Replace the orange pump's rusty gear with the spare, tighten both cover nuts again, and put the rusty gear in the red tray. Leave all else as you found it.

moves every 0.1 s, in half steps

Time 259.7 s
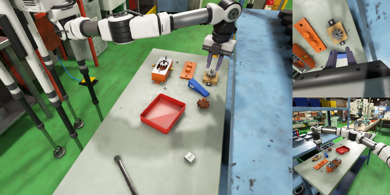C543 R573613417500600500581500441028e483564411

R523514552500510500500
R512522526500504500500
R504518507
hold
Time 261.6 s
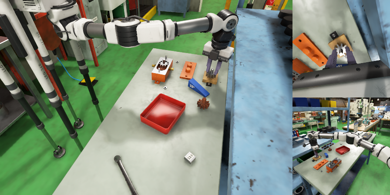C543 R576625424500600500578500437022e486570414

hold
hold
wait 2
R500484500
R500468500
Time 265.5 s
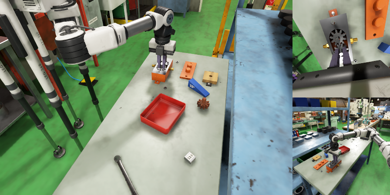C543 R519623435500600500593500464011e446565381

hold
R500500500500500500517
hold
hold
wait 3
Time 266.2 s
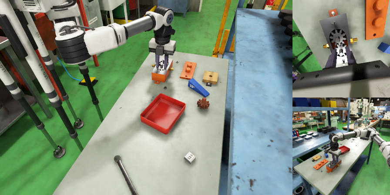C543 R519623435500600500593500464028e446565381

hold
hold
R500482500
R504464501500500500540
R521454503500500500540
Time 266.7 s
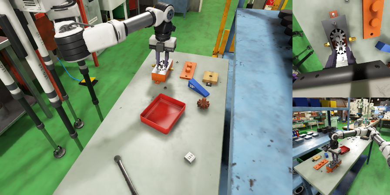C543 R519618435500600500593500464028e446563381

R543456508500500500540
R573472514500500500540
R595490519500500500540
R608502522500500500534
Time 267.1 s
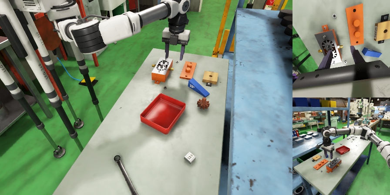C543 R536613439500600500593500464064e458561388

R608510522
R588530516
R562548510
R534550504
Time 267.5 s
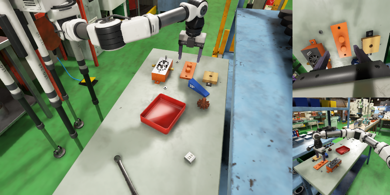C543 R553619442500600500593500464076e472564399

R513542503
R504522501
R500508500
hold
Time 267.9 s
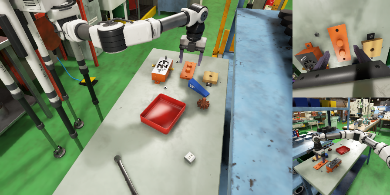C543 R553624442500600500593500464076e474567399

hold
R500512498
R500526498
R500538500
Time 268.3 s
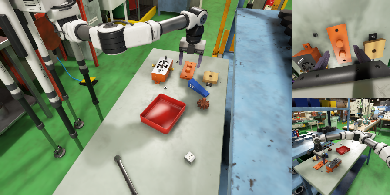C543 R553627442500600500593500464076e473568399

R500540500
R500532500
R498522500
R500512500
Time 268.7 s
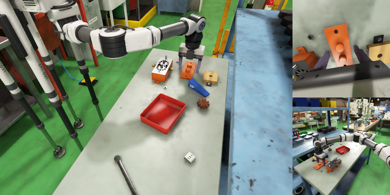C543 R553634442500600500593500464076e474572399

hold
hold
R500498500500502500460
R500500500500502500460
R500500500500500500460
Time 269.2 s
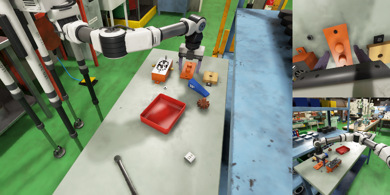C543 R553634442500600500593500464076e474572399

hold
hold
R500500500500500500460
R500500500500500500490
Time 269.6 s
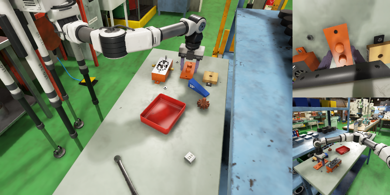C543 R553634442500600500593500464058e474572399

R500500500500500500490
R500500500500500500490
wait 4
R500482500
R500462500
R500430500
R496408501
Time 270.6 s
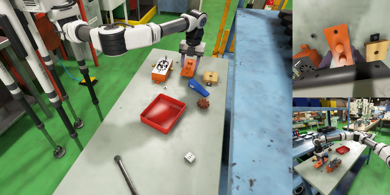C543 R553627442500600500593500464058e473569399

R485412497
R467430498
R437458496
R411480496
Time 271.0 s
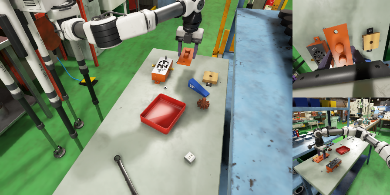C543 R546613442500600500593500464058e468561396

R396494496
R396496494
R413500496
R436504499
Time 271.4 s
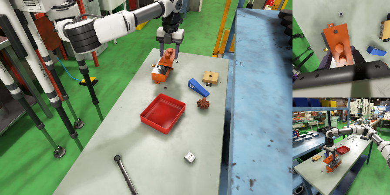C543 R525612440501600500593499464058e453559386

R463512501
R485518499
R496514499
hold
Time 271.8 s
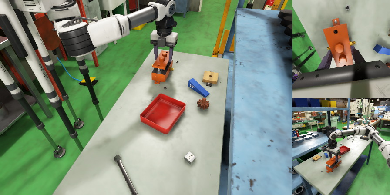C543 R521616440500600500593500464058e450560384

hold
hold
R500498500
R500502500
R500504500
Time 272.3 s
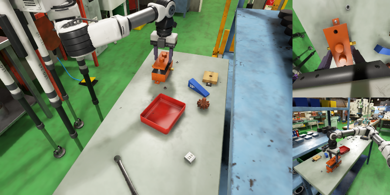C543 R520617440500600500593500464058e450561383

R500504500
R500506502
R500506500
R500506500
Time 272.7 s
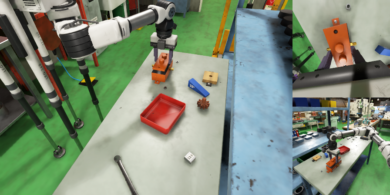C543 R520619440500600500593500464058e450562383

R500506500
R500506500
R500504500
R500504500
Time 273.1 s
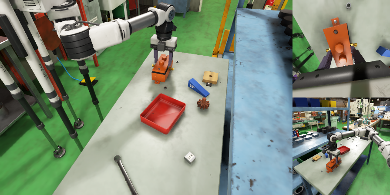C543 R520621440500600500593500464058e450563383

R500504500
R500506500
R500506502
R500504502
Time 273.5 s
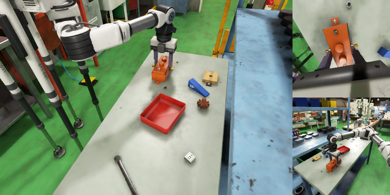C543 R520623440500600500593500464058e450564383

hold
hold
R500502500500500500514
R500500500
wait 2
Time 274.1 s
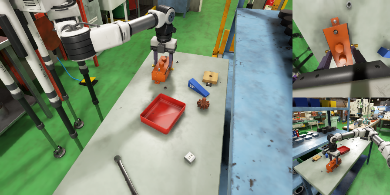C543 R521623440500600500593500464067e450564383

hold
hold
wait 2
R500480500500498500500
R503460503500494500460
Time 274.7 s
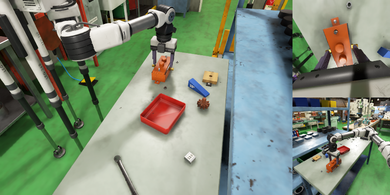C543 R521621440500600500593500464072e450563383

R516452515500476500460
R530456532500454500460
R549472550500424500460
R560490564500402500473
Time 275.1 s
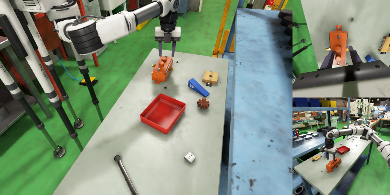C543 R527612447500600500600500497040e458561388

R566504571500394502500
R565514567500398500500
R551538552500418500500
R533560535500444500500
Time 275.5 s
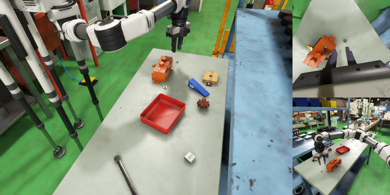C543 R540616460500600500577500563027e473566399

R516558517502470500500
R506546507
R500524500
hold
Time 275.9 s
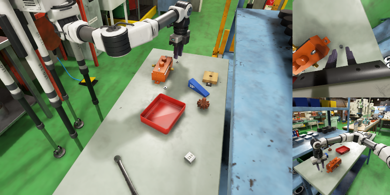C543 R542626463500600500568500573027e476571401

hold
R502518500
R502534500500498498500
R500538500
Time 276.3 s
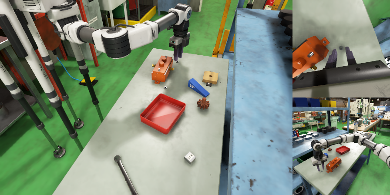C543 R542630463500600500568500574027e476573400

R498530499
R500516498
hold
hold
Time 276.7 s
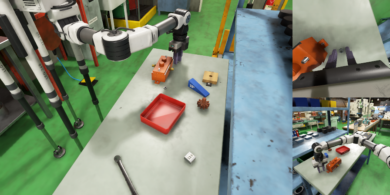C543 R542634462501600500568499574027e475575400

R500500500500500502481
hold
hold
hold
